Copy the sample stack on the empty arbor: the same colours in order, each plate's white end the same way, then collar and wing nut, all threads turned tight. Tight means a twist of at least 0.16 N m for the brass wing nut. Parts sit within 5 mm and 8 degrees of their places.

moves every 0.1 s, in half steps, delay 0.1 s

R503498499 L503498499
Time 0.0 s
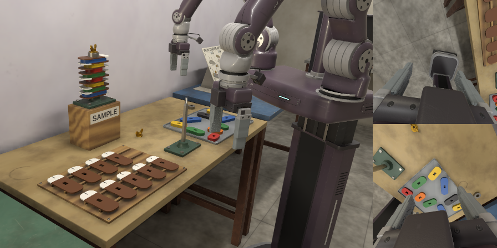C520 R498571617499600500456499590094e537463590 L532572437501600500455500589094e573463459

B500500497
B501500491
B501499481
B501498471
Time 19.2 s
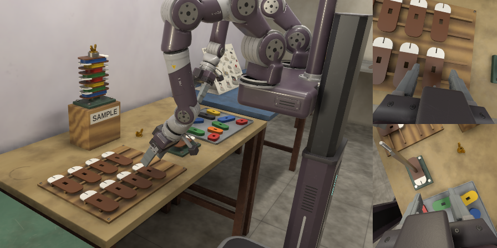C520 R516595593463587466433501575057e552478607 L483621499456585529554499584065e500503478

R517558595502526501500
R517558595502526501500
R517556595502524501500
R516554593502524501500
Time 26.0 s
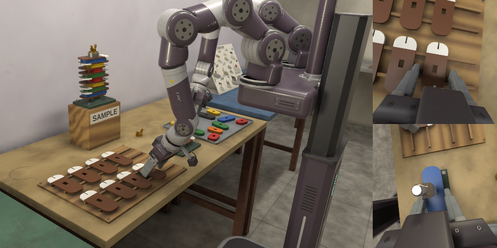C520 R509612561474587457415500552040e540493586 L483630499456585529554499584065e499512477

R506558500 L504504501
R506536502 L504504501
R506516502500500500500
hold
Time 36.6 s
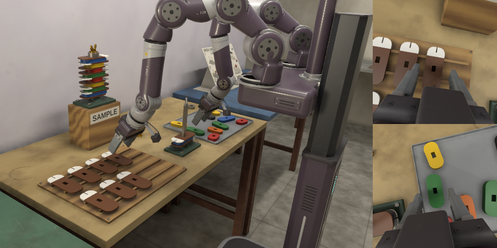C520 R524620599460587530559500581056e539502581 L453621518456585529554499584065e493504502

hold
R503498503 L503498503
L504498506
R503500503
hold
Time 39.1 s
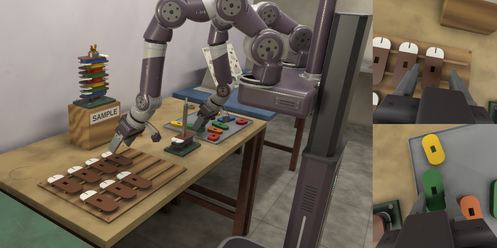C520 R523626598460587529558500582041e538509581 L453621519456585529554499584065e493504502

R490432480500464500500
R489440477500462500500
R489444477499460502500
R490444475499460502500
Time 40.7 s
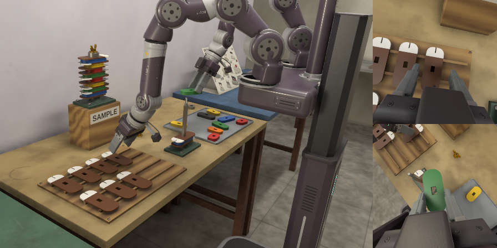C520 R515578577457587475450500587041e561464589 L453621519456585529554499584065e493504502

R489478460500460500500
R487484457500460500500
R486494455497460501500
R484500454497462501500
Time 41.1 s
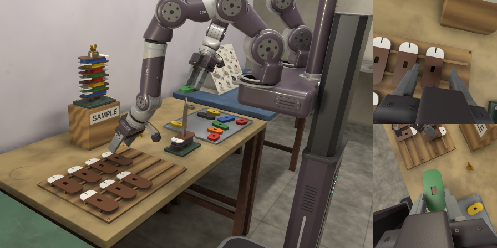C520 R512574568466587464427500569041e562462588 L453621519456585529554499584065e493504502

R488504462499470502500
R493504472500480500500
R499502485500490500500
hold
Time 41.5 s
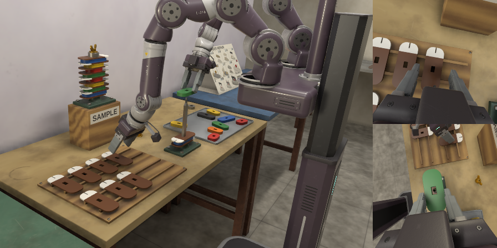C520 R509576561474587458415500553041e558465585 L453621519456585529554499584065e493504502

hold
hold
hold
R504508501 L502502501
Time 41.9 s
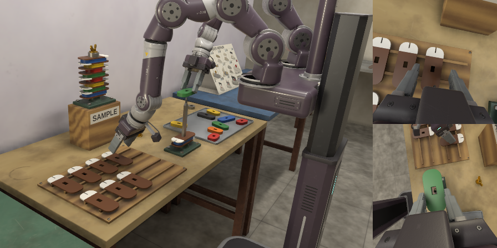C520 R510576561474587458415500553041e558465585 L453621519456585529554499584065e493504502

R503518503 L503504499
R503524503 L503508499
R504522501 L502512501
R504522499499500502500 L502516501
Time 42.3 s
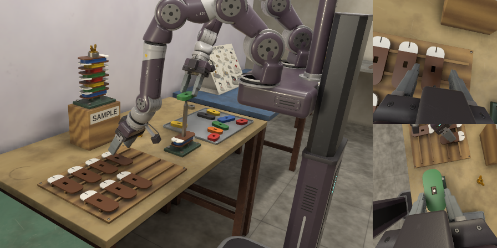C520 R510580561474587458415500553041e556467585 L453622519456585529554499584065e493505502

R504524501 L503516499
R504532501 L501516498
R504542501 L501518498
R502558501500500500500 L501516498
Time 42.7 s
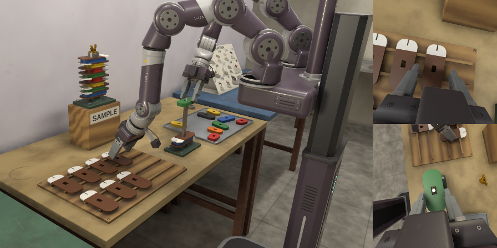C520 R510586561474587458415500553041e552472585 L453626518456585529554499584065e492509502

R504572499 L503512499
R504584499 L502510501
R504590499 L502508501
R504590499 L502508501
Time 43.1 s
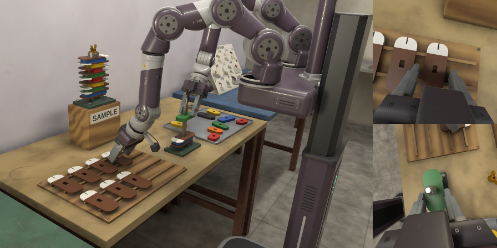C520 R510602561474587458415500553041e544484585 L452630518456585529554499584065e491512502

R506580500 L502508501
R506560500 L502506501
R506538500 L504504501
R504516499
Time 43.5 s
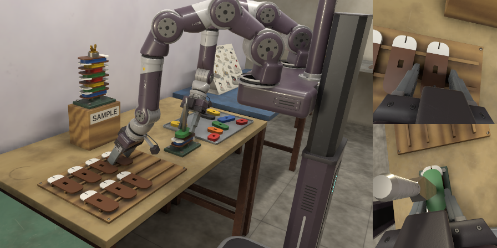C520 R509618561474587458415500553041e538499585 L452632518456585529554499584065e491514502

hold
R504500499
R504500499500500500516 L503498499500500500460
L503498499500500500460
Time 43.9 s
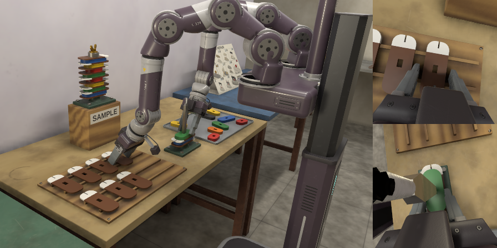C520 R509619561473587458415500553041e537501585 L453632518456585529554499584065e491514502

L502498501500500500460
L502498501500500500490
R503496503 L502494501500500500490
R509484512 L504478501500500500490
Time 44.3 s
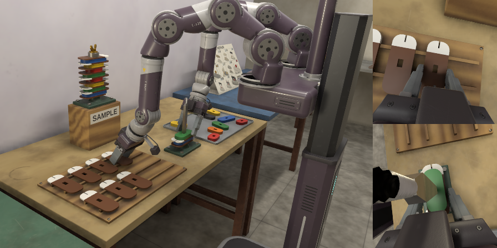C520 R510619561473587458415500553057e537501585 L453632518456585529554499584049e491514502

R515468522 L505458504499496502500
R525460545500508500500 L515438512499486502500
R531462564498520499500 L527426520500476500500
R529478574498530499500 L535426527501468498500
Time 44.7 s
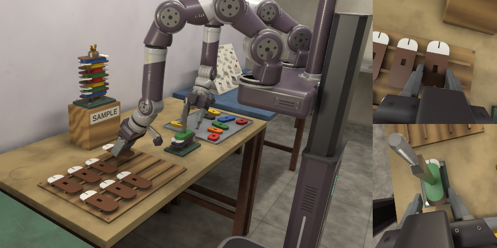C520 R513613568472587459417500556057e539496590 L454622519453585526548500588049e493507504

R527494575500534500500 L541434529501464498500
R525504574502536501500 L541440529500462500500
R525504574502538501500 L541440529500460500500
R525506574501540498500 L541440529500460500500
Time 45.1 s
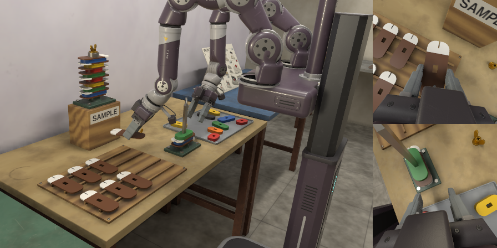C520 R518612583462586467434500575057e543493601 L462609525448585513523500597049e501493514

R525506574500540500500 L543438530500462500500
R526506577502540501500 L543438530500462500500
R526504577502540501500 L545440529501460498500
R526504577501538498500 L543440528501460498500
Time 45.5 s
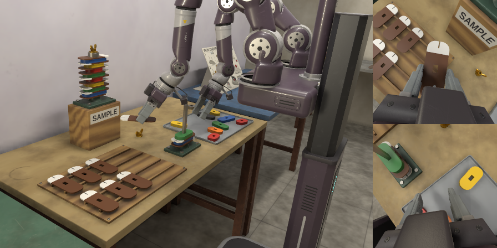C520 R523613599455586478458500591057e547494611 L470596531447585498495500600049e512480526

R527506575501538498500 L543440530498462499500
R526506577503540499500 L544444530498462499500
R526506577502540501500 L548452532500460500500
R527504575502540501500 L552460533501460498500
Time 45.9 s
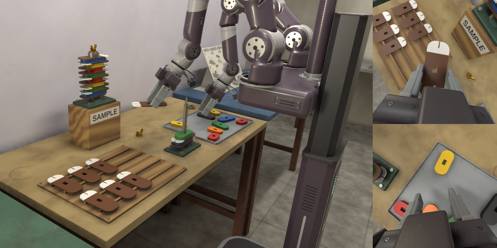C520 R528614615451587492484501599057e552496622 L479584538449585483468500595049e523469535

R528506576503540499500e514508550 L553466536501460498500e521484520
R528506578503538499500 L554476538501462498500
R526506577500538500500 L559484542501462498500
R527506575500540500500 L563492543500460500500
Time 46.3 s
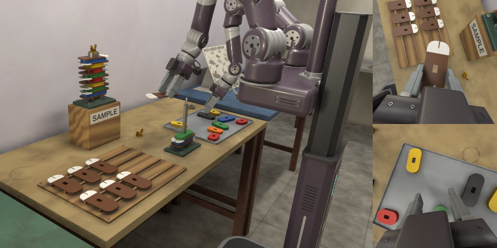C520 R534616631451587505511500599057e556497632 L490577545456585470443500582049e531464542

R528504576503540499500 L565498544500460500500
R529504574503540499500 L565506544501462498500
R528504576502540501500 L563510543501464496500
R528504576502540501500 L551510535501470498500
